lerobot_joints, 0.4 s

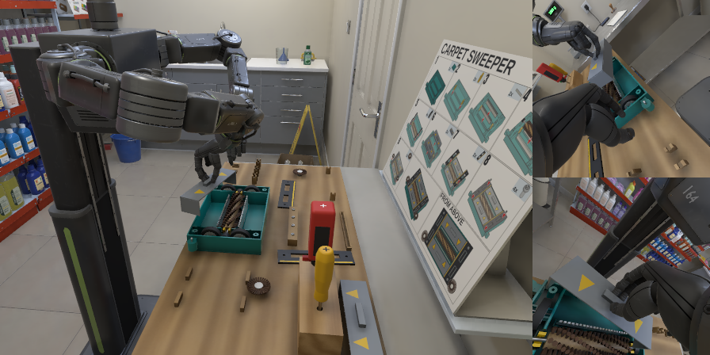R joints 91 42 -108 117 121 -75 -96, 320 -114 156, 0 0 -100, -95 32 0, 8, tips 12 28 104, 20 48 105, 5 48 105, -9 35 47, -18 35 43. L joints 95 56 -124 130 89 -31 -25, 339 107 113, -1 0 -100, 0 100 0, 12, tips 13 -22 104, 13 -57 105, 5 -37 63, -8 -34 55, -18 -33 50. Torso joints 817. Base. Camera 531 -886 548, -8 89 -44, 100 9 1
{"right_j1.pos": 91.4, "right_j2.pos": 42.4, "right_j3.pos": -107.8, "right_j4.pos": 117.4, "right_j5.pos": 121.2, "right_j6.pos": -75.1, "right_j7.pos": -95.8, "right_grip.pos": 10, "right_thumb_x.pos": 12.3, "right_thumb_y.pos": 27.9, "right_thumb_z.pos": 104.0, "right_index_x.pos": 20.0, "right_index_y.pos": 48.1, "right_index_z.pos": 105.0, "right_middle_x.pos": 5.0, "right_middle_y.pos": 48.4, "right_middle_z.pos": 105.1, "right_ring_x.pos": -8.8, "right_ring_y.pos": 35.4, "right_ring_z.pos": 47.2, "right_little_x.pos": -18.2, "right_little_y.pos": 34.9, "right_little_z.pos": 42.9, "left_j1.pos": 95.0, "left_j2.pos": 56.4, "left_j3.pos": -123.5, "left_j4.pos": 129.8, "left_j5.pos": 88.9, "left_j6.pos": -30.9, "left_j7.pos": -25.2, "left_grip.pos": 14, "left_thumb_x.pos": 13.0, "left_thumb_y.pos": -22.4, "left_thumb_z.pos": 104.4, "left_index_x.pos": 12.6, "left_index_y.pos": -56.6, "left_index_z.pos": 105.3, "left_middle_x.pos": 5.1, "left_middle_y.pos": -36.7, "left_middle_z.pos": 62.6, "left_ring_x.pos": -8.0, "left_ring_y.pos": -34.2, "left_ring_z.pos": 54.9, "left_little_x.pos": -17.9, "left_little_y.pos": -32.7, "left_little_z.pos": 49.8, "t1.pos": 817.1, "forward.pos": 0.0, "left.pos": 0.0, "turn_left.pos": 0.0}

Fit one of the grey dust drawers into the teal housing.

{"right_j1.pos": 95.7, "right_j2.pos": 27.1, "right_j3.pos": -119.5, "right_j4.pos": 111.4, "right_j5.pos": 123.8, "right_j6.pos": -72.1, "right_j7.pos": -110.8, "right_grip.pos": 0, "right_thumb_x.pos": 13.5, "right_thumb_y.pos": 38.8, "right_thumb_z.pos": 100.6, "right_index_x.pos": 18.9, "right_index_y.pos": 42.2, "right_index_z.pos": 102.6, "right_middle_x.pos": 4.5, "right_middle_y.pos": 42.5, "right_middle_z.pos": 102.5, "right_ring_x.pos": -8.6, "right_ring_y.pos": 35.2, "right_ring_z.pos": 47.4, "right_little_x.pos": -17.9, "right_little_y.pos": 34.9, "right_little_z.pos": 42.8, "left_j1.pos": 94.2, "left_j2.pos": 56.4, "left_j3.pos": -123.1, "left_j4.pos": 129.7, "left_j5.pos": 88.2, "left_j6.pos": -30.9, "left_j7.pos": -25.0, "left_grip.pos": 14, "left_thumb_x.pos": 12.5, "left_thumb_y.pos": -22.6, "left_thumb_z.pos": 103.9, "left_index_x.pos": 12.4, "left_index_y.pos": -56.7, "left_index_z.pos": 105.3, "left_middle_x.pos": 5.0, "left_middle_y.pos": -36.9, "left_middle_z.pos": 62.7, "left_ring_x.pos": -8.1, "left_ring_y.pos": -34.2, "left_ring_z.pos": 55.0, "left_little_x.pos": -17.7, "left_little_y.pos": -32.7, "left_little_z.pos": 49.8, "t1.pos": 819.4, "forward.pos": 0.0, "left.pos": 0.1, "turn_left.pos": 0.0}
